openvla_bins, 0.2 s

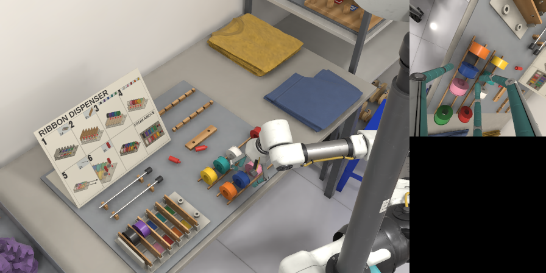R 117 104 1713, -30 38 88, -65 -76 10, 51, tips 0 -73 200, 10 5 200, -10 5 199. Base. Camera 1449, 0 -66 -75

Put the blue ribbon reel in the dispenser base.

123 135 144 128 128 128 74 128 128 128 128 128 128 128 128 128 128 128 128
